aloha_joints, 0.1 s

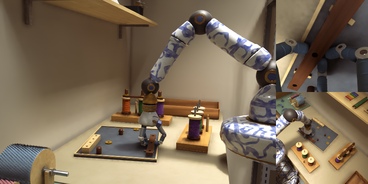R joints 12 49 15 104 -24 30 11, 520 3 796, 0 -1 -100, 99 16 0, 24, tips 0 -33 134, 12 7 133, -10 6 133. Torso joints 553. Base. Camera 258 1121 1189, 27 -95 -14, -96 -27 2
[0.201, 0.848, 0.270, 1.816, -0.420, 0.531, 0.187, 0.17, 0.000, -0.033, 0.134, 0.012, 0.007, 0.133, -0.010, 0.006, 0.133, 0.553, 0.000, 0.000, 0.000]

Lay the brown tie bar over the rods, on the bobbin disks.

[0.200, 0.849, 0.270, 1.816, -0.420, 0.531, 0.187, 0.15, 0.000, -0.033, 0.134, 0.013, 0.008, 0.133, -0.006, 0.004, 0.133, 0.553, 0.000, 0.000, 0.000]
